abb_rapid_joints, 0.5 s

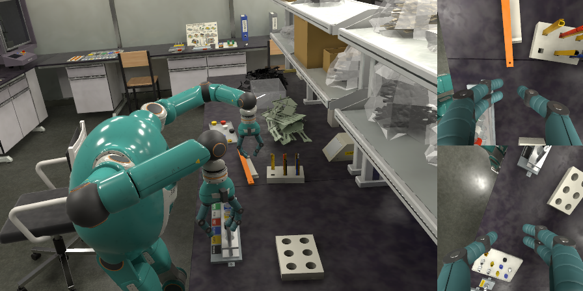R joints 81 104 -50 114 112 -100 3, 359 -398 1101, 0 0 -100, 85 53 0, 42, tips 0 -30 146, 12 29 146, -12 29 147. L joints 80 76 -57 113 -85 95 58, 429 271 983, 0 2 -100, 100 4 0, 23, tips 0 20 146, 12 -20 147, -12 -20 146. Torso joints 469. Base. Camera 465 -1198 1702, -10 90 -42, 99 8 -8
T_ROB_R: MoveAbsJ [81.2,104.3,-49.6,113.6,111.9,-99.7,2.7], vmax, fine, tool0;
T_ROB_R: g_MoveTo 42.2;
T_ROB_R: Set_thumb [0.0,-30.2,145.6];
T_ROB_R: Set_index [11.5,28.7,146.1];
T_ROB_R: Set_middle [-11.5,29.4,146.7];
T_ROB_L: MoveAbsJ [79.6,76.0,-57.0,112.9,-85.5,94.5,58.0], vmax, fine, tool0;
T_ROB_L: g_MoveTo 23.0;
T_ROB_L: Set_thumb [0.0,20.5,145.8];
T_ROB_L: Set_index [11.5,-19.7,146.6];
T_ROB_L: Set_middle [-11.5,-19.5,146.2];
Set_torso [468.9];
Set_base [0.0,0.0,0.0];

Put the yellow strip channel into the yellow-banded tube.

T_ROB_R: MoveAbsJ [81.0,104.1,-49.7,113.6,111.7,-99.7,2.7], vmax, fine, tool0;
T_ROB_R: g_MoveTo 41.9;
T_ROB_R: Set_thumb [0.0,-29.4,145.3];
T_ROB_R: Set_index [11.5,28.9,146.1];
T_ROB_R: Set_middle [-11.5,29.3,146.8];
T_ROB_L: MoveAbsJ [77.9,77.3,-59.1,102.0,-86.5,91.7,79.8], vmax, fine, tool0;
T_ROB_L: g_MoveTo 23.1;
T_ROB_L: Set_thumb [0.0,19.9,145.8];
T_ROB_L: Set_index [11.5,-19.5,146.3];
T_ROB_L: Set_middle [-11.5,-18.8,146.1];
Set_base [-0.2,0.2,0.0];
